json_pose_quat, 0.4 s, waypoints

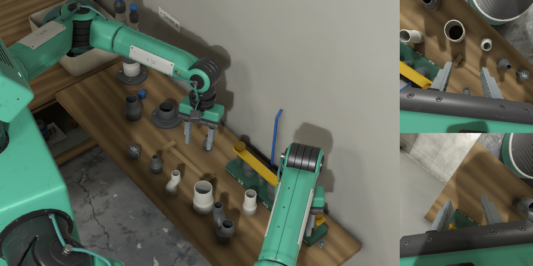R 639 -188 940, -10 -17 -98, -85 53 0, 52. L 568 171 941, -16 -14 -98, -64 76 0, 52. Base. Camera 49 -853 2190, 31 61 -73, 89 -46 -1
{"right": {"position": [0.639, -0.188, 0.940], "rotation": [0.087, 0.483, -0.870, 0.048], "gripper": 0.052}, "left": {"position": [0.568, 0.171, 0.941], "rotation": [0.097, 0.341, -0.934, 0.038], "gripper": 0.052}, "base": [0.000, 0.000, 0.000]}

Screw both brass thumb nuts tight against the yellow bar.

{"left": {"position": [0.570, 0.172, 0.939]}}
